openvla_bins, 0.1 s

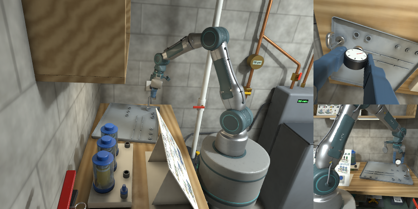R -24 -60 1412, -23 88 43, -5 43 -90, 44. Base. Camera 720, 7 -90 -42

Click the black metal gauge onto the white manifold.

126 126 107 128 128 127 96 128 128 128
